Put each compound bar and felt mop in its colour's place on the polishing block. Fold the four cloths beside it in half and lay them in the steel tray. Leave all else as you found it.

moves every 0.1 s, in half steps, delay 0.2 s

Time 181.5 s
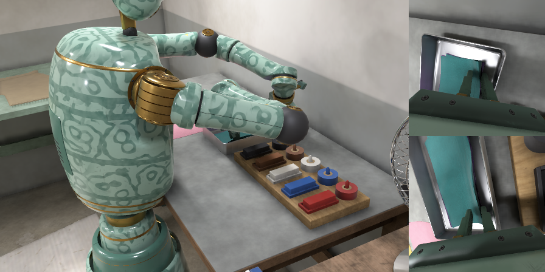C526 R515660571511591540539533414020e544609485 L558662588503593536538532413020e498587606

R501496498 L501494498
R501490496 L501490496
R502480494 L502480494
R503472492 L501472492
R503466491 L502466488
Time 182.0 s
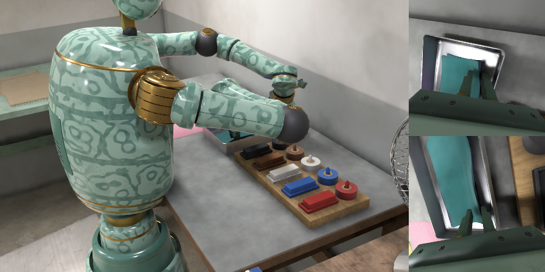C526 R515658570511591540539533414020e545607485 L558660588503593536538532413020e498586606

R502464488 L504464489
R503462491498500499500 L503462491
R502462494494500498506 L502462494497500497506
R499460504489500496500 L497460501489500494500
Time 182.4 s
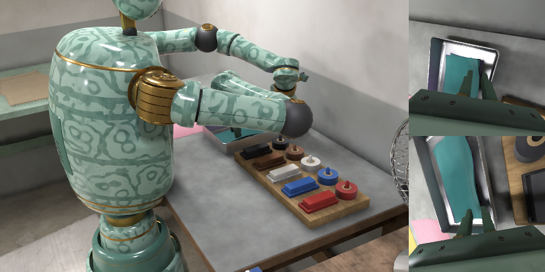C526 R516651568511591539539532414020e547602483 L559653586503593536538532413020e499581605

R494460511484500492507 L495460509482500491513e484484558
R491462518478500490500 L492462516478500490500
R489468519476500490500 L490468518478500490500
R492478516482500491500 L491476514482500491500
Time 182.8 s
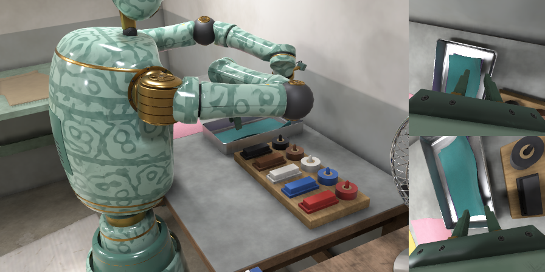C526 R515643570516594529540521411033e547591493 L558645587508596526540520411033e496577615

R494486511489500494500 L495484509489500496500
L499492504494500498500
L499498502498500499503
hold
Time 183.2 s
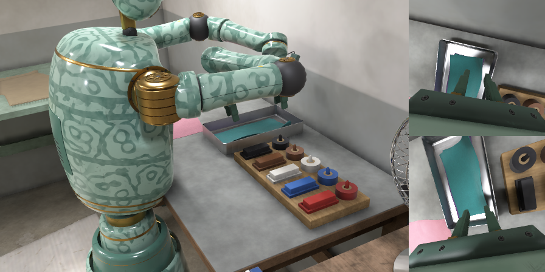C526 R514640572520596520541511409033e545584502 L558641589512598516540510409034e492576623

hold
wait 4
R500498500 L500496500
hold
hold
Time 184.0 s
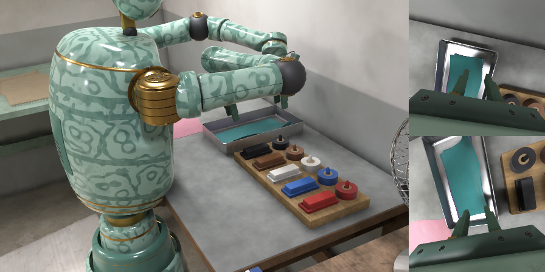C526 R514640572520596520541511409033e546584502 L557642589512598516540510409036e492577623

hold
L501506503498500499494
L502514507496500499481
R499500502 L504528514494500498500
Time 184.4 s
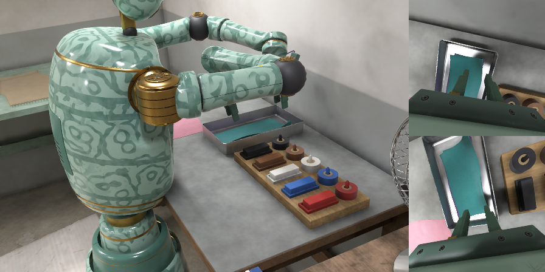C526 R514640572520596520541511409033e546584502 L558642590512598516540510409032e492577623

L506538519493500495490
L509546522491500495500
L508546520491500495495
L506544513493500495500
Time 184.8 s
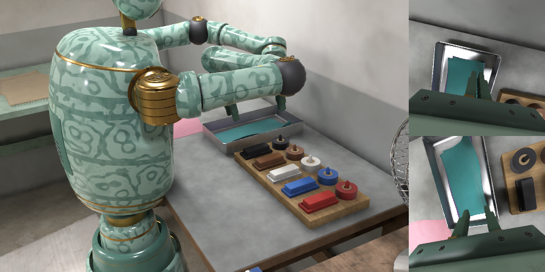C526 R514640572520596520541511409033e546584502 L559649593514598511540504409004e491582626

L508538503494500498500
L506532496
L504526489
L505520487501500498500
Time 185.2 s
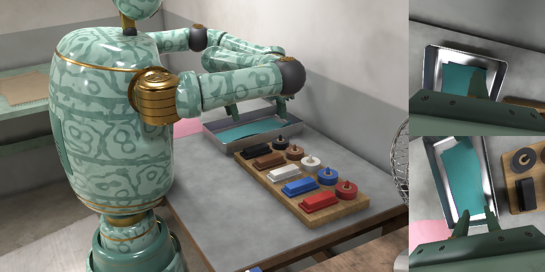C526 R514640572520596520541511409033e546584502 L561658594515599507540500408000e490588627

L506516483
L507512481
L507508481
L505496487
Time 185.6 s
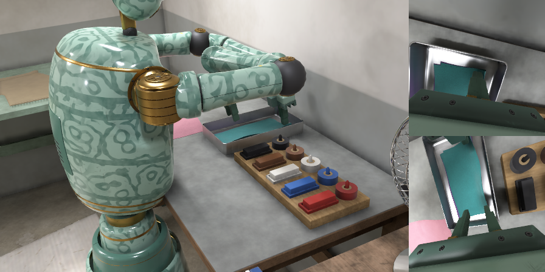C526 R514640572520596520541511409033e546584502 L562662591516598507540500408000e492591624

L501482490
L499468496
L497460497500500500514
L490452499
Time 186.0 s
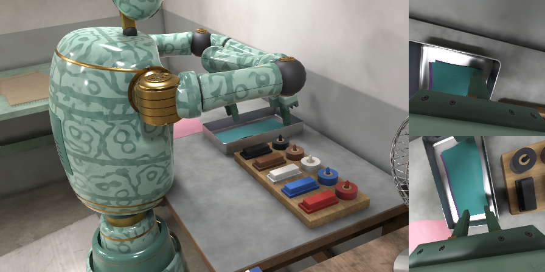C526 R514640572520596520541511409033e546584502 L563659589516598507540500408000e493589622

L484444498500500500515
L480440497e489470519
L482442498500500500506
L485456499
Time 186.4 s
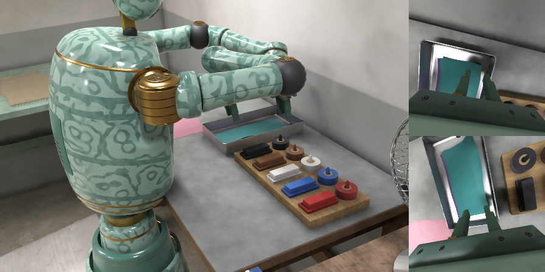C526 R514640572520596520541511409033e545584502 L560648589516598507540500409029e491583626

L490472499
L494486498
hold
hold
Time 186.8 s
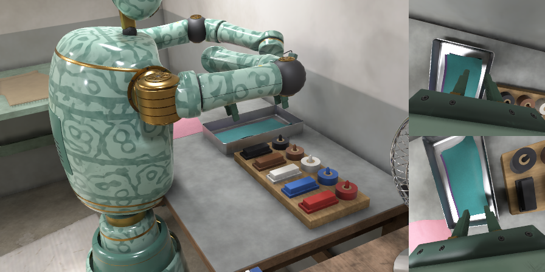C526 R514640572520596520541511409033e545584502 L558641589516598507540500408035e490579628

hold
B499501500
B494506500
B487512500
L495496502 B480518500
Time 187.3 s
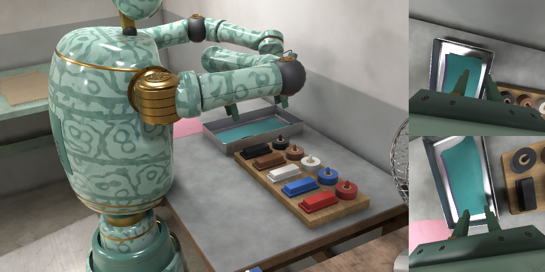C526 R513640573520596520540511409033e544584502 L557642589516598507540500408035e489579628

B475524500
B469529500
B465533500
B461536500
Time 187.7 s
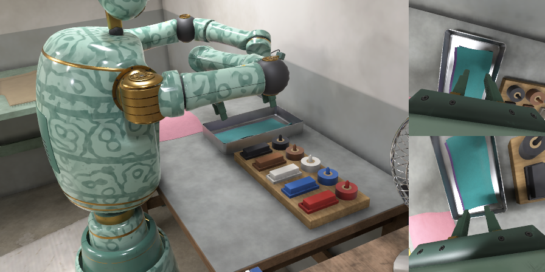C526 R501640577520596520541511409033e531584507 L544641594516598507540500408035e476579632

B459538500
B457540500
B457540501
B458539501
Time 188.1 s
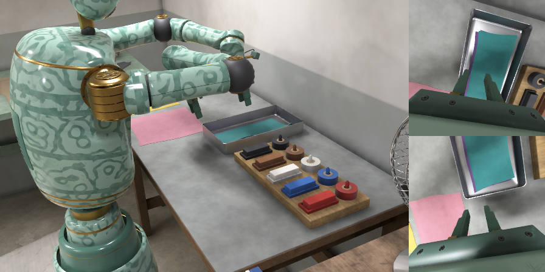C526 R476640586520596520541511409033e510584514 L519641602516598507540500408035e454579640

B461536500
B464534501
B469530501
R504506514497500501500 B474525501
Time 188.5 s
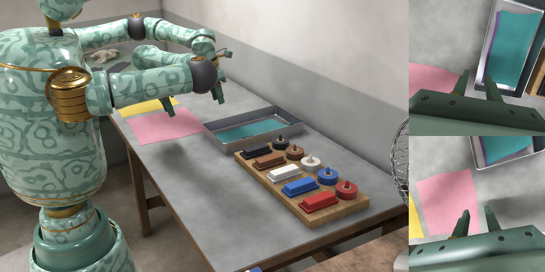C526 R455640592520596521541511409033e488584523 L498640608517598507540500409035e433579648

B480519499
B486512499
B493506500
hold
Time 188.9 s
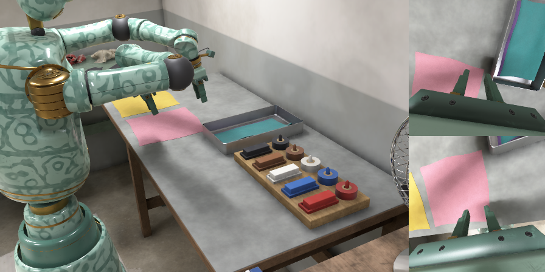C526 R445639595520596520541511409033e476584528 L489640612517598507540500408035e421580653

hold
hold
hold
hold
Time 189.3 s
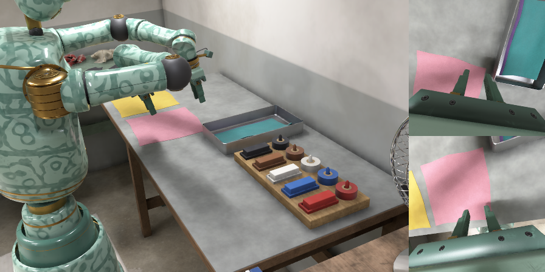C526 R445640596520596520541511409033e476584528 L489641613516598507541500409035e420580653

hold
hold
hold
R497504509498500499503 L497504509
R491508518498500499507 L492508516500500500506
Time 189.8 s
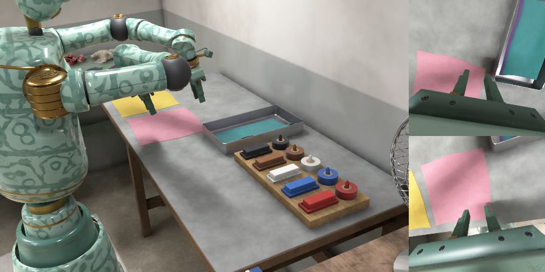C526 R445640596520596520541511409033e476584528 L489641613516598507541500409035e420579653

R483512530494500498500 L483514530
R475516540492500497506 L473518539500500500505
R470518549491500497500 L468520548
R467520552491500497503 L467522550499500502503
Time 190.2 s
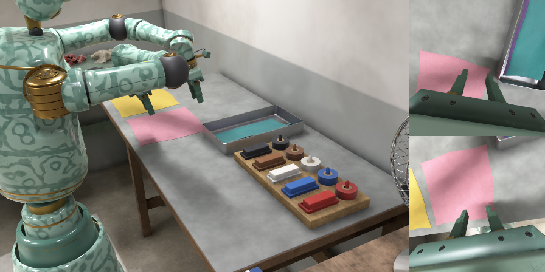C526 R442642601521596517541507409046e473583536 L485643618516598507541500409046e417580658

R467524550492500497500 L471526547
R472528543494500498500 L473530541
R477534534496500499500e481522525 L479536531
R482538526e488528515 L486538523
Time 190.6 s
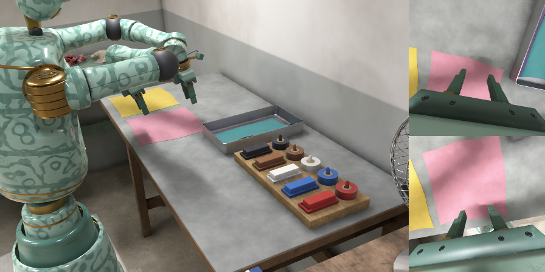C526 R434647611523597511541500409049e465584549 L478648628516598507541500409049e410582666

R489538519e494526504 L491538514
R493536514e498520499 L492536510
R497526509e501514496 L495526507
R495518507 L498518506
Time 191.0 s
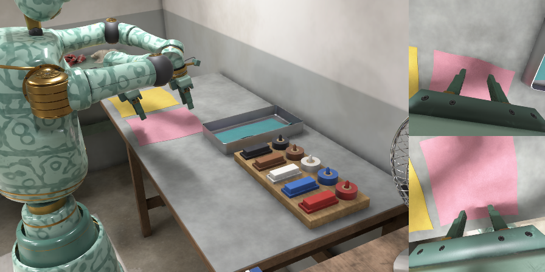C526 R432653614523597510540500409049e461590553 L476654630516598507540500409049e408586668

R498510506 L501510504
hold
hold
hold
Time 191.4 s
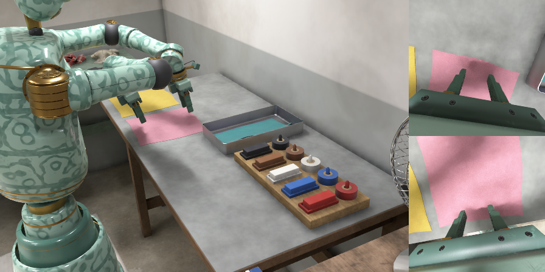C526 R431655615523597511541500409049e461592553 L476657631516598507541500409049e408587669

hold
hold
R502504505 L503504503
R504506508 L502506505
L502506505
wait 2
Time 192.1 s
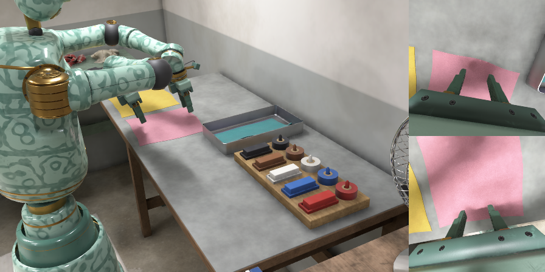C526 R432656615523597511541500409049e461592553 L476657631516598507541500409049e408587669

R501504503 L502504501
R501508503498502499500 L502508501498502499500
R499514502499504497500 L502516501498504499500
R497524503501506498500 L501526498500508500500
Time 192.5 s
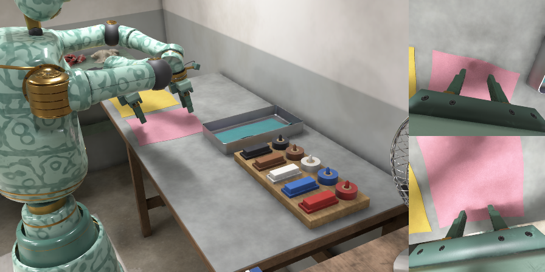C526 R432656615524597510540500408049e461592553 L476658631516598507540500408049e408588669

R495534502500508500500 L502534494500510500500
R499534502500508500500 L503534497
R499530502 L502530501
R501524504 L501526503
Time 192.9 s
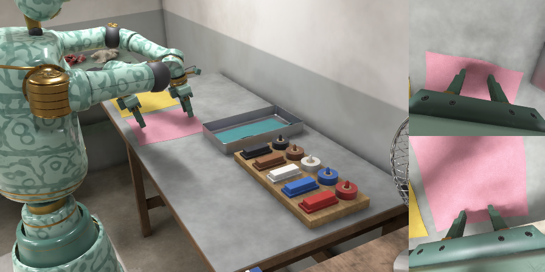C526 R431662615525597509535500406049e459595554 L476664630516598506535500406049e408591668

R501520504 L502522501500502500500
R501516503 L502516501
R501512503 L501510503
L501508503
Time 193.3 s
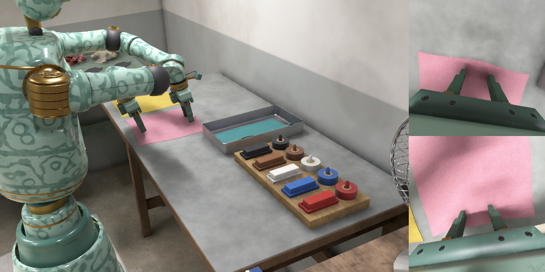C526 R431665615525596509535500406050e459598554 L476667630517598506534500406049e408593667

hold
hold
R501508503498500499493 L501508503498500499493
hold
hold
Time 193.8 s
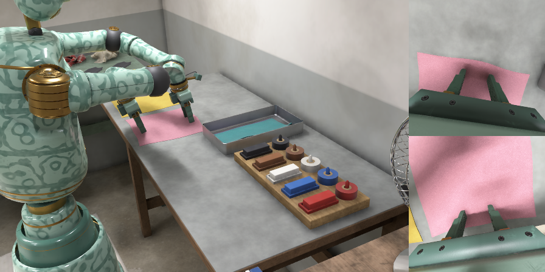C526 R431665615525596510535500406043e459598554 L476667630517598506535500406043e408593667

hold
R501508503497500501494 L502508501499500502494
hold
hold
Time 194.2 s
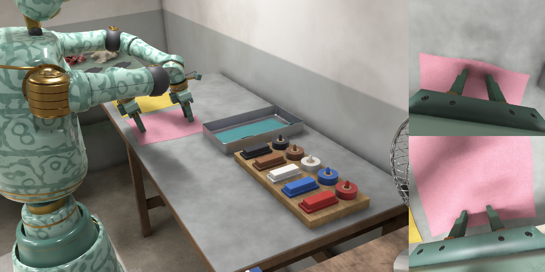C526 R430665615525596510535500406037e459598555 L476667630517598506535500406037e408593667

L502508501498500499500
R502508501498500499494 L502508501498500499494
hold
R504508501
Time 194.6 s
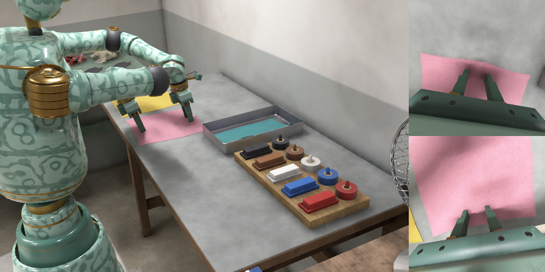C526 R430665615525596509535500406032e458598555 L476667630516598506535500406032e408593667

hold
R504508501498500499493 L502508501498500499493
hold
hold
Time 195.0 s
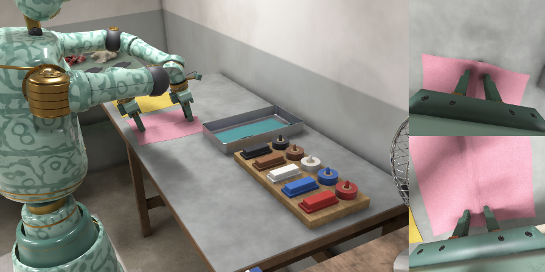C526 R430665615525596509535500406026e458598555 L476667630517598506535500406025e408593667

hold
R504508501497500501493 L502508501499500502493
hold
hold
L501508503498500499500
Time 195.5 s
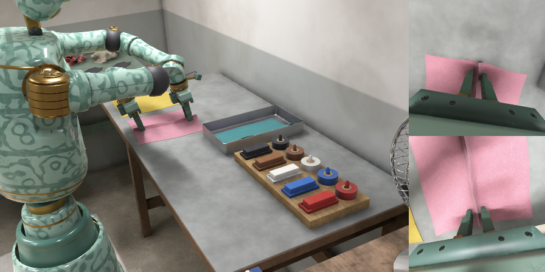C526 R430665615525597509535500406019e458598555 L476667630516599506535500406019e409593667

R504508501498500499494 L501508503498500499494
hold
L502508501
hold
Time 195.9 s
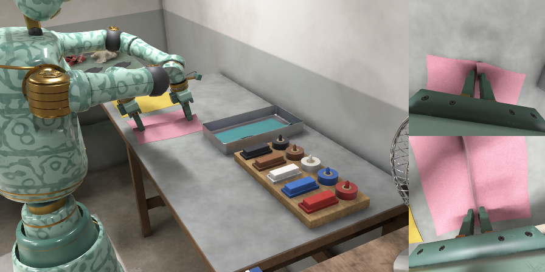C526 R430665615525597509535500406014e458598555 L476667630516598506535500406013e408593667

R504508501500500500493 L502508501500500500495
R504508501500500500493
R503508503498500499504
hold
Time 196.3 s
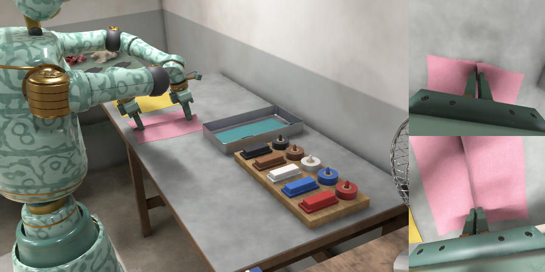C526 R431665615525596509535500406007e459598554 L476667630516598506535500406007e408593667

R503508503498500499495 L502508501498500499495
R503508503500500500500
hold
hold
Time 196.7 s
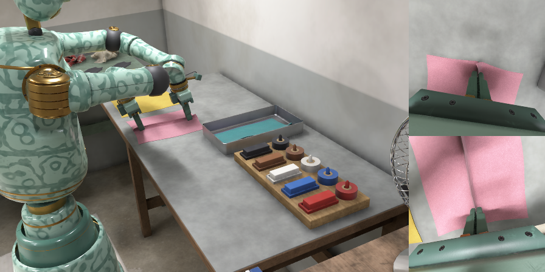C526 R431665615525596509535500406002e458597555 L476667630517598506535500406002e408593667

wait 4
R503502503 L501502503
R503494503 L501494503
R503478503 L501480503
R501464503 L500466500
R499456502 L502458501
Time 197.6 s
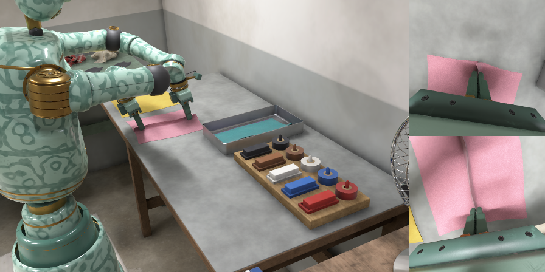C526 R431663615525596509535500406002e459596555 L476665630517598506535499406002e408592668

R501454503 L502456501
R503452503 L502456501499500502500
R503452503e515466486 L502456501e506474496
R501454503 L502456501
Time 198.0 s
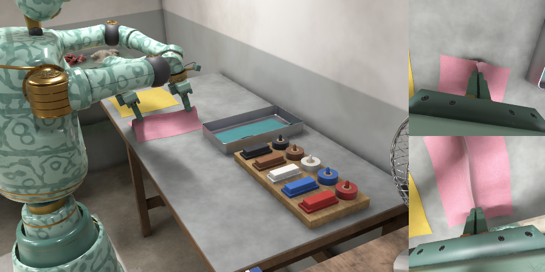C526 R431652614525596509535500406002e460588555 L476654629517598506535500406002e408586669

R501454503 L501456503
R503454503 L502454501
R504454501 L504454501
R502454501 L504456501
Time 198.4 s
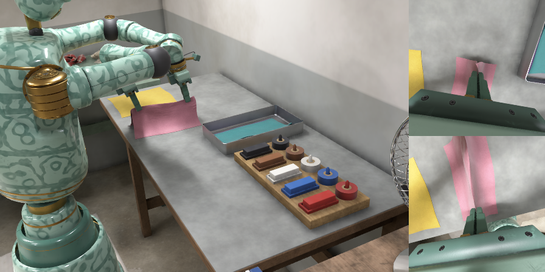C526 R431641614525596509535499406002e461581554 L476644629516598506535500406002e407581669

R502452501 L502456501
R505452498 L503456497
R510454491e519468471 L507456492
R519462477499498502500e527474459 L515460482
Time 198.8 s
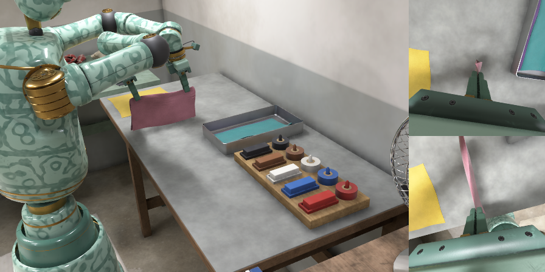C526 R432631613525596509535499406002e461573553 L477634628516599506535500406002e407575669

R525470466e533472448 L522466474500498500500
R530480458500498500500e538480439 L528476463
R531488454500498500500 L532486456500498500500
R534494451498498499500 L534490453500496500500
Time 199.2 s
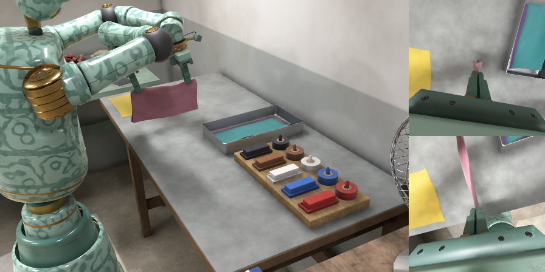C526 R437625605525596510536500407002e466569545 L481627621516599506536500407002e411571663

R534494451498498499500 L534492453
R533494450498496499500 L534494453
R534494451 L536494453498498499500
R534494451497498501500e529502423 L536494453498496499500
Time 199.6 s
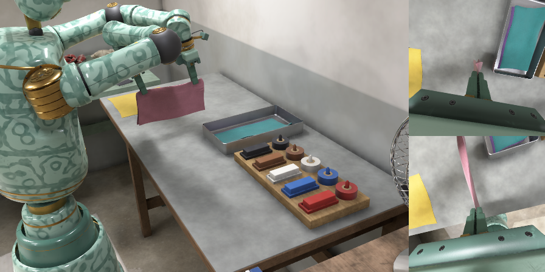C526 R443623594525596510538500408002e472567534 L488625611516599506537500407002e418569653

R534494451499498502500 L534494453501496498500
R532494452 L531494454501498498500
R528494457498498499500 L530494458501498498500
R521496469498498499500 L523496470
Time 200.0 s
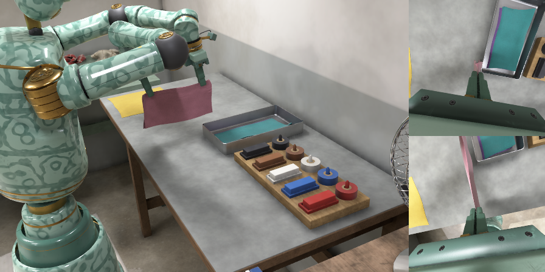C526 R450621583524596511540500408002e476568520 L494623600516599507539500408002e424568641

R515498482 L516500484
L508502496
R502502501
hold
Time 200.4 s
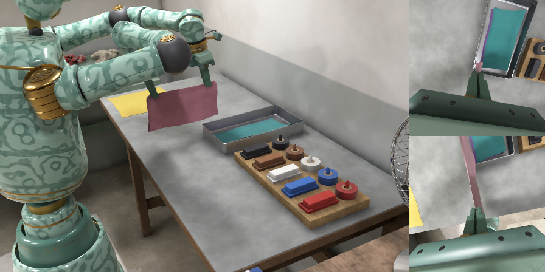C526 R453620579524596510540500409002e478567514 L497622596516598507540500408002e426568635

hold
hold
hold
B502499500
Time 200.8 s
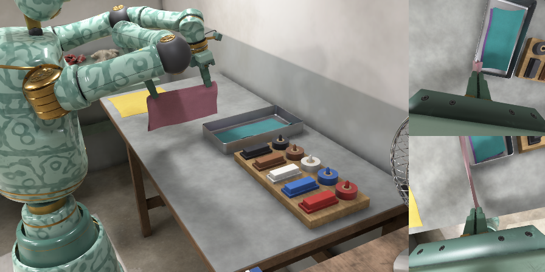C526 R453620579524596510540500408002e478567514 L497622596516598507540500408002e426568635

B504497500
B507495500
B509494500
B512493500
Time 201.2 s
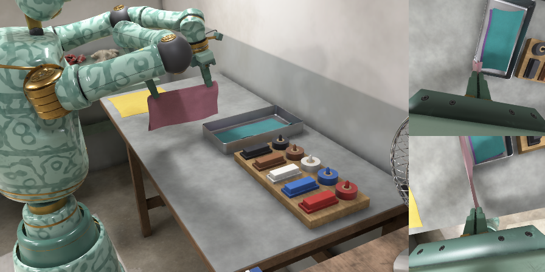C526 R454620579525596510540500408002e479567514 L499622596516598507540500408002e428568635

B514491500
B516489500
B517488500
B519487500
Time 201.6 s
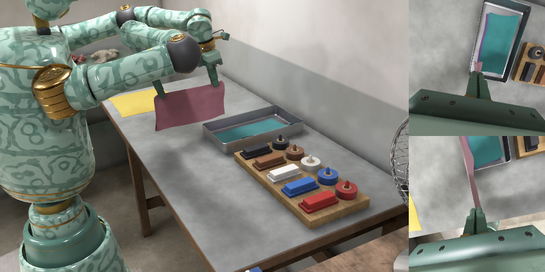C526 R461620578525596510540500408002e486567513 L505622595516598507540500408002e435568634

B521486501
B522486501
B523485500
L501502503 B524484500
